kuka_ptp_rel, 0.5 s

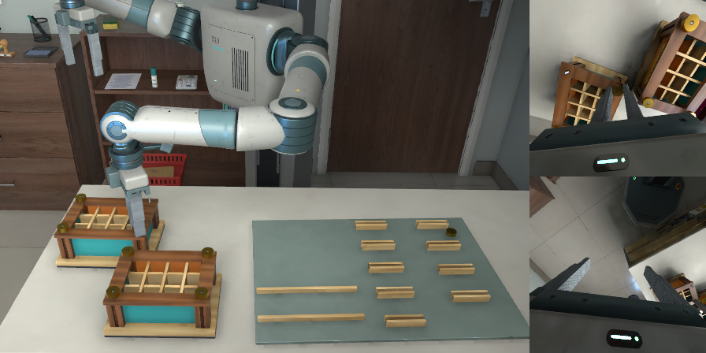R joints 120 54 -89 121 -62 102 -110, 453 -272 310, 0 0 -100, 0 100 0, 128. L joints 90 35 -87 87 -91 93 -151, 679 215 106, 0 0 -100, 39 92 0, 25. Torso joints 594. Base. Camera 1204 1005 801, -66 -53 -52, -63 77 1

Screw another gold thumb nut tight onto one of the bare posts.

L: PTP_REL {A1 -0.09, A2 -0.02, A3 0.16, A4 -0.30, A5 0.11, A6 0.03, A7 -10.25}
L: GRIP(0.4)
